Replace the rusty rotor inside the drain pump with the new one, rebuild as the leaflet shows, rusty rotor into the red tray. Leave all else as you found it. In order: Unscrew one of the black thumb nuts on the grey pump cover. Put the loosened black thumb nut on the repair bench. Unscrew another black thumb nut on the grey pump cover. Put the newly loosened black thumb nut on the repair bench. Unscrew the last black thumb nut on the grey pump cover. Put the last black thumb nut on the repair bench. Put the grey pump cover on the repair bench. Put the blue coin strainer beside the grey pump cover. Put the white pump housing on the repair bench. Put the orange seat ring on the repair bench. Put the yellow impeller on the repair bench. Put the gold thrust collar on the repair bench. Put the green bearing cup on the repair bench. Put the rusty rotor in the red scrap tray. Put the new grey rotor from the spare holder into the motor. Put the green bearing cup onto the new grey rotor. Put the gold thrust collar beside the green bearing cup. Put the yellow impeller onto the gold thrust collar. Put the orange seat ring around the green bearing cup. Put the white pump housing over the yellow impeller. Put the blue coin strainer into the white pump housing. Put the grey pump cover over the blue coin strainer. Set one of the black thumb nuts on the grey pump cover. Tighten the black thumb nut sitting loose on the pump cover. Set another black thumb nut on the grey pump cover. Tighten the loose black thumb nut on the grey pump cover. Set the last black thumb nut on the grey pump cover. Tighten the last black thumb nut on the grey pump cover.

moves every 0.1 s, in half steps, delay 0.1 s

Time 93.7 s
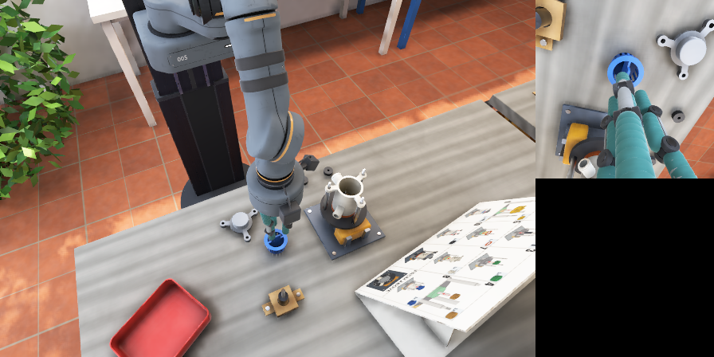C554 R501653330500600499401500511023e487534370

R550412524502500500540
R566428531502500502540
R582446537502500502540
R592464541500500500540
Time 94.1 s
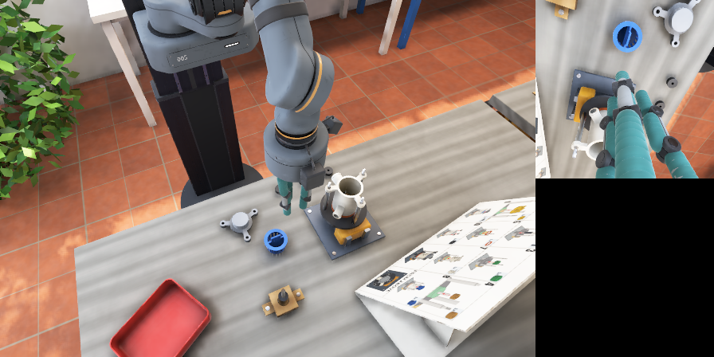C554 R513635336500600500401500511033e493527381

R596482543500500500534
R598492545
R586516539
R562552529
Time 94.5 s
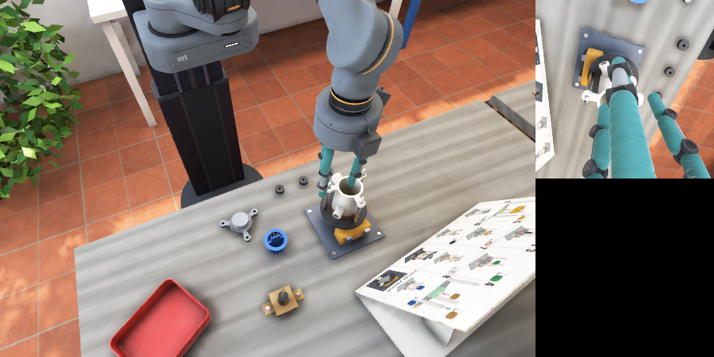C554 R534631346500600500401500511068e504529387

R536570516
R514566504
R502548500
R498528500
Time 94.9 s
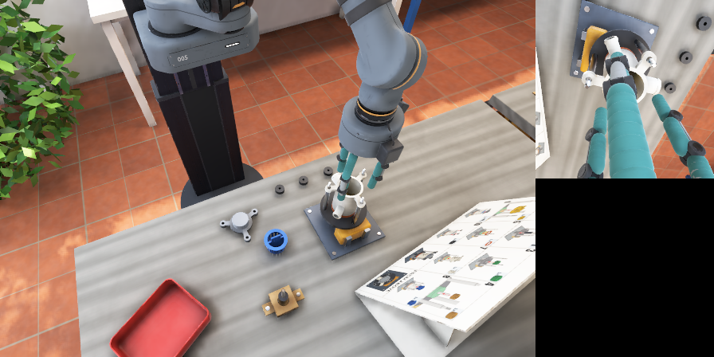C554 R541645349499600500401499511071e510536385

R498512500
hold
hold
hold
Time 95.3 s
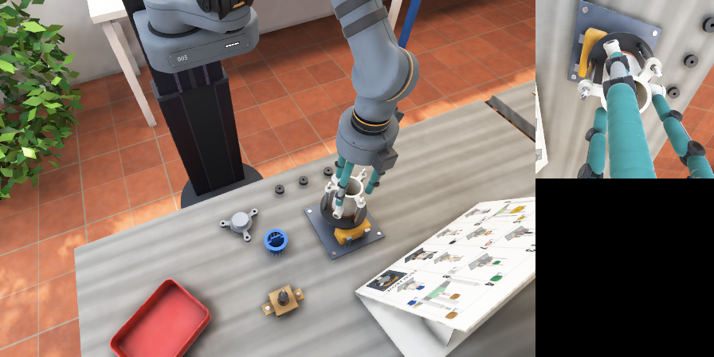C554 R540647349500600500401500511071e510537384

R500500500500500500478
hold
hold
hold
hold
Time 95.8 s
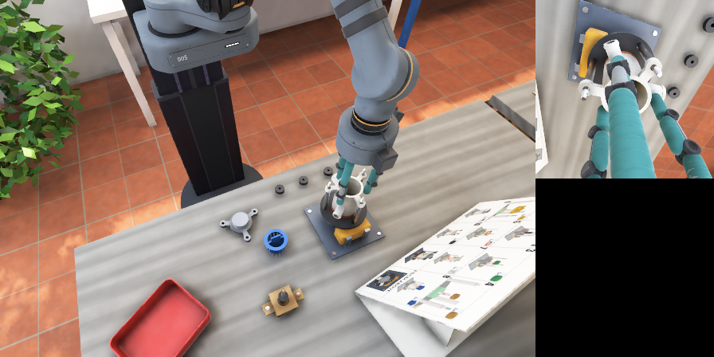C554 R540647349500600500401500512057e510537384

hold
hold
R500500500500500500491
hold
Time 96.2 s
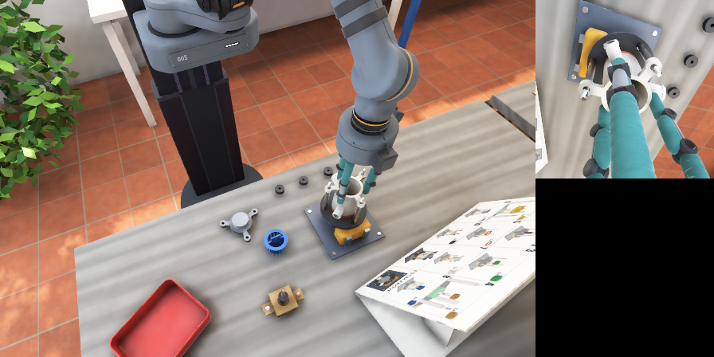C554 R540647349500600500401500511056e510537384

hold
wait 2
R500468500
R500434500
R500410500
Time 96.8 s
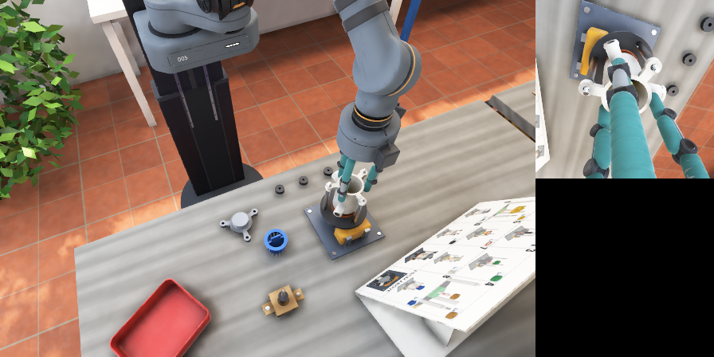C554 R540640349500600500401500511056e509533386

R498400500
R496398498
R486406492
R456438474
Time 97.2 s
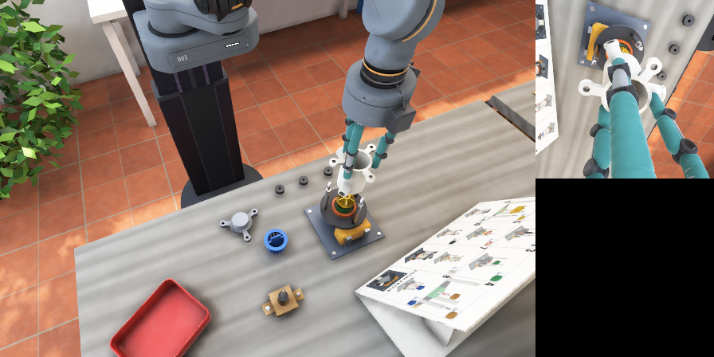C554 R539619348500600499401500511056e503525391

R426474459e460488484
R410494449
R410498451
R410500451
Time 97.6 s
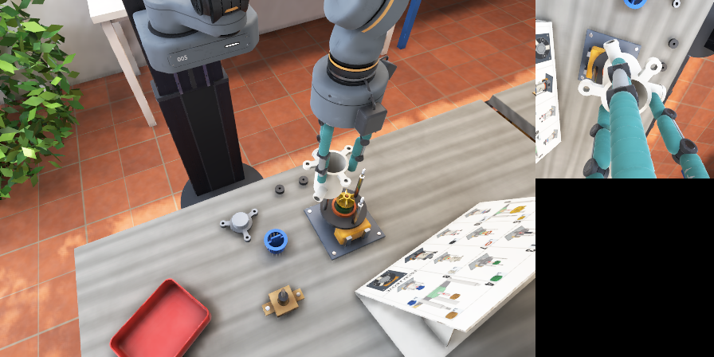C554 R519615337501600500401501511056e493522386

R410500451
R410498449
R410498451
R410500451
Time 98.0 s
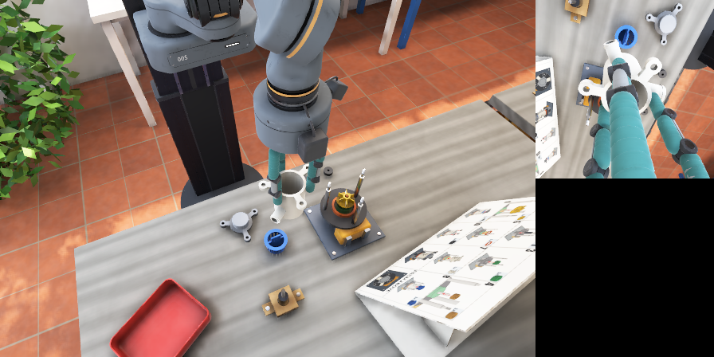C554 R501615327500600500401500511056e482522379

R410500451
R410500451
R414504453
R428528459
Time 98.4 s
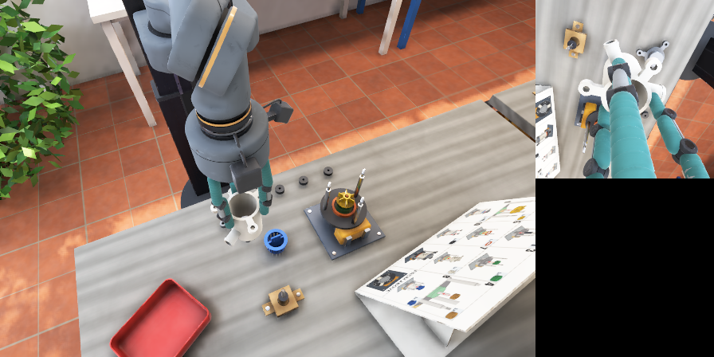C554 R482616316500600500401500511056e470524371

R448554470
R474580484
R494596496
R502600500
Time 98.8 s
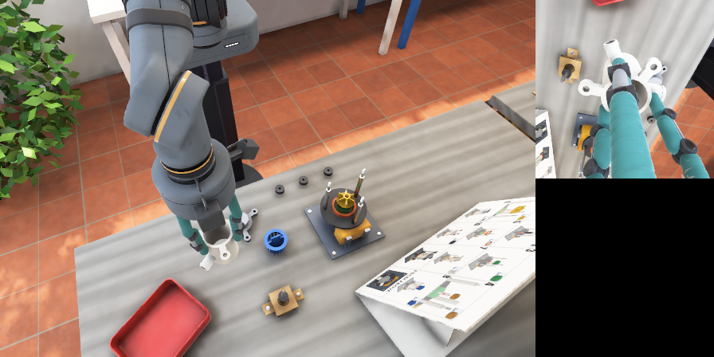C554 R474632311500600500401500511056e467531363

R504602502
R502602502
R502598500
R502584500
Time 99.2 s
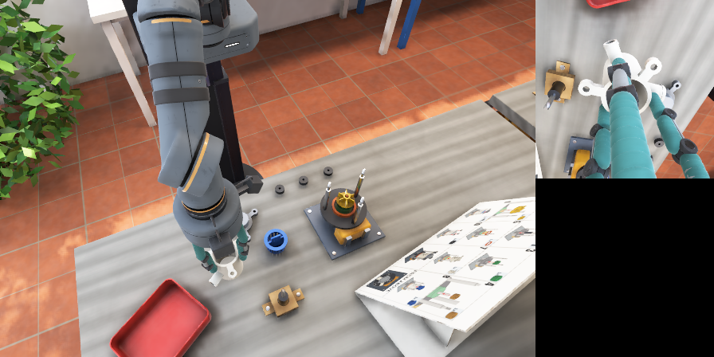C554 R474655311500600500401500512056e468542355

R504564500
R504538502
R502516502
R500504502
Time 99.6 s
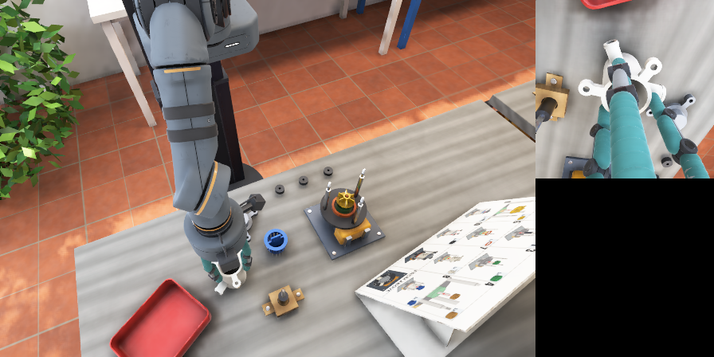C554 R474664312500600499401500512056e469548353

R500502500
hold
hold
R500502500500500500514
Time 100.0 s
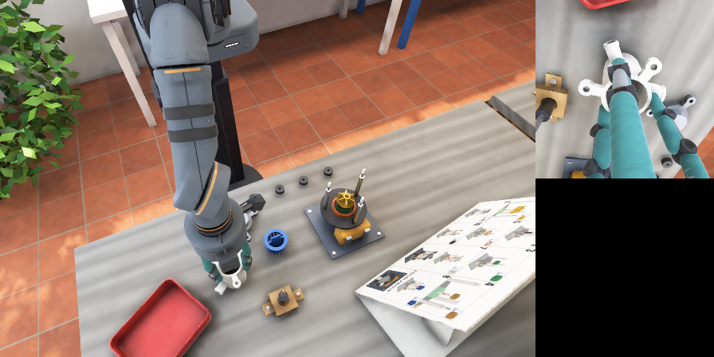C554 R474664312500600500401500512056e469548353

hold
hold
hold
hold
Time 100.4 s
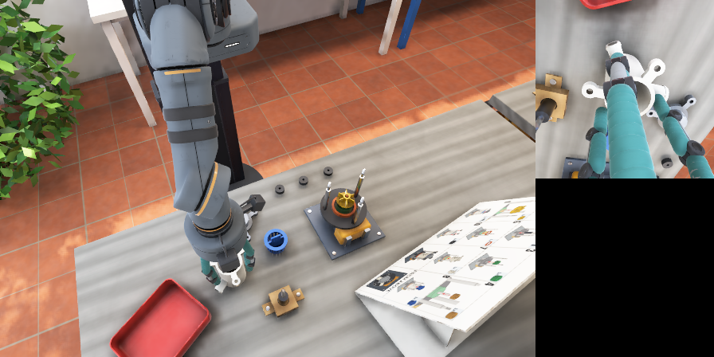C554 R474664312500600500401500512070e469548352

hold
R500484500
R500452500
R510424506
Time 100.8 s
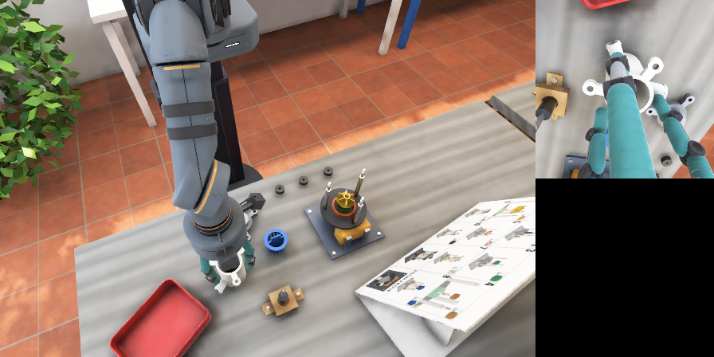C554 R474660311500600500401500512070e469545354

R526410516
R546414526
R564428537
R580446545e552470552
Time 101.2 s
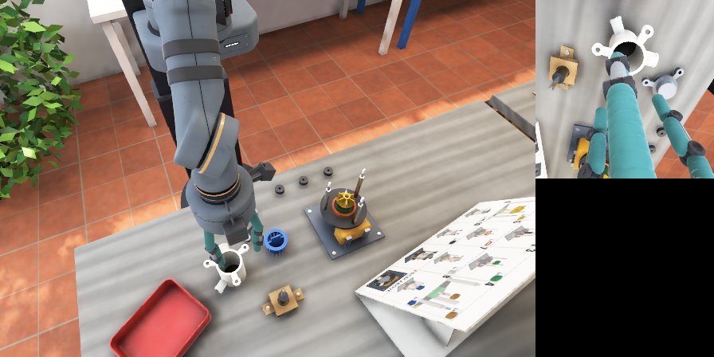C554 R486640318500600499401500512070e474532364

R588460549
R592470551
R592482551
R592488549
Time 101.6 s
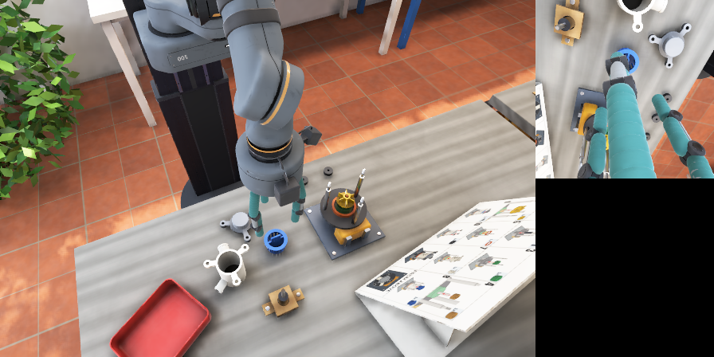C554 R503634328500600499401500512070e486528375

R594492551
R596496553
R596498553
R594502551
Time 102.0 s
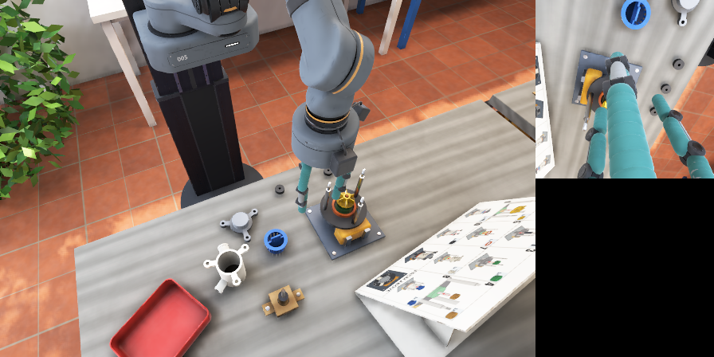C554 R525633340500600500401500512070e498528383

R592506551
R574530541
R542570522
R516598508
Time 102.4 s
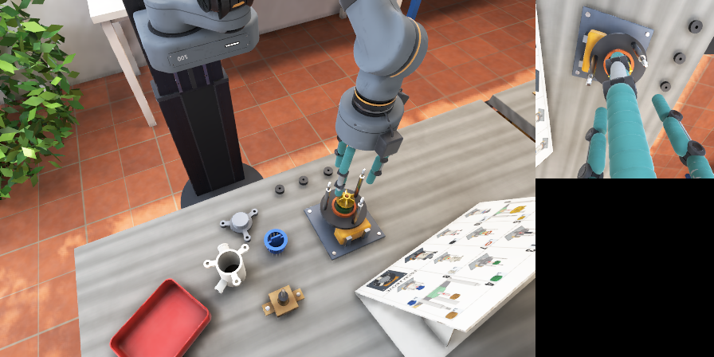C554 R540641349499600500401499511070e509534386

R502606500
R498596498
R498576498
R498552498
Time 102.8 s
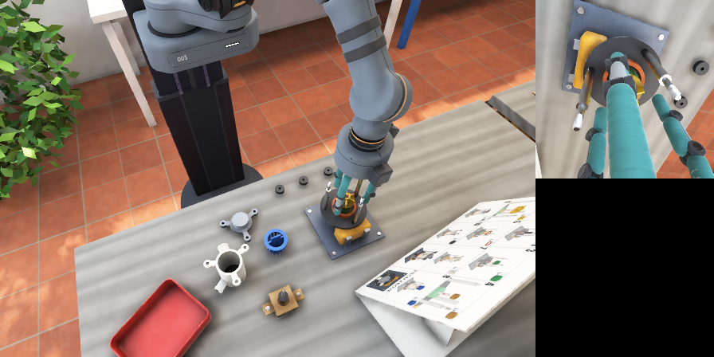C554 R541661349499600501401499512070e514546381

R498528498
R498510500
R498502500
R500500500
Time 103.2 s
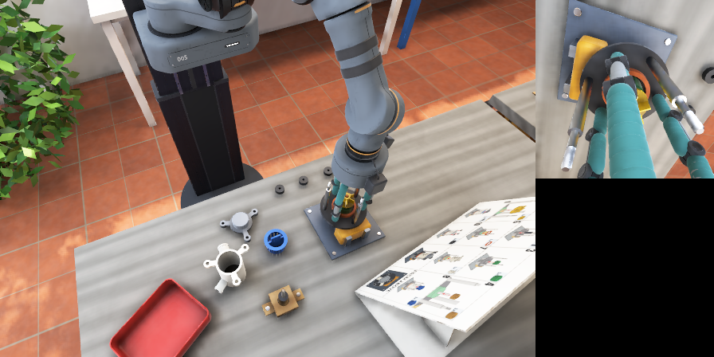C554 R540665349500600500401500512070e514548380

hold
R500500500500500500479
hold
hold
hold
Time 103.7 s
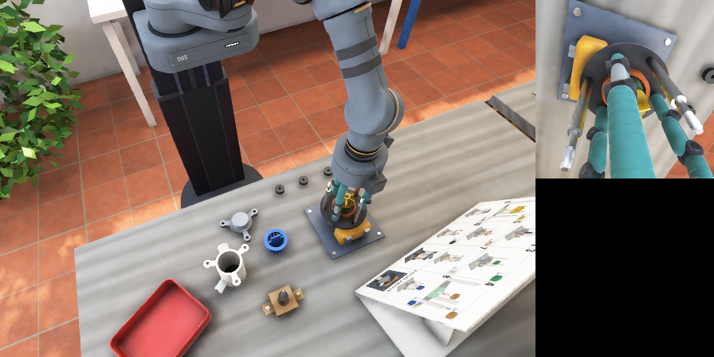C554 R540665349500600500401500512060e514548380

hold
hold
hold
R500500500500500500492
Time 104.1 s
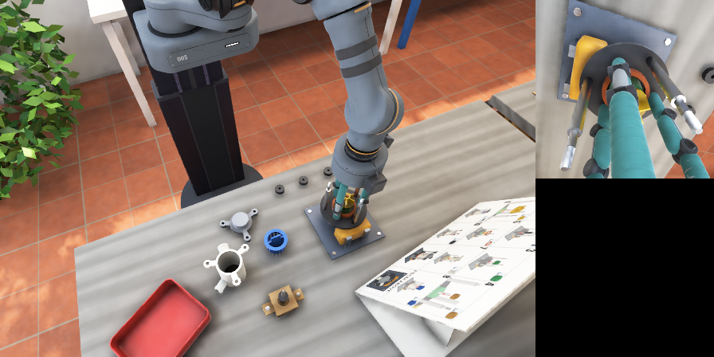C554 R540665349500600500401500512056e514548380

hold
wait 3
R500468500
R500434500
R498412500
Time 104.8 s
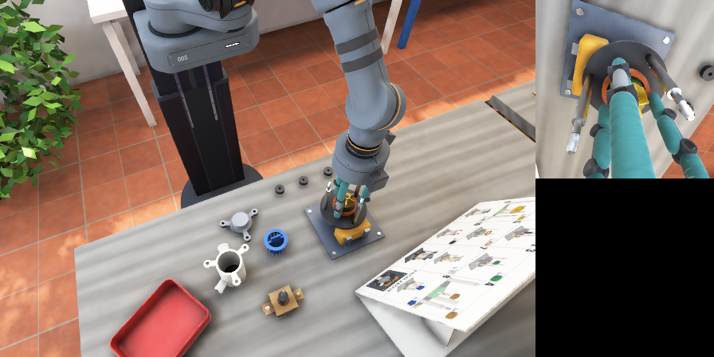C554 R540656349500600500401500512056e513543382

R498402500
R502398504
R508406514
R528438542
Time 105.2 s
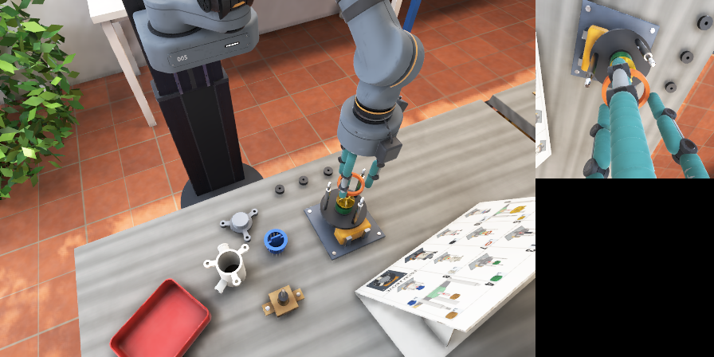C554 R541636350501600500401501512056e508531388

R549472570
R561494585
R563502587
R559512585
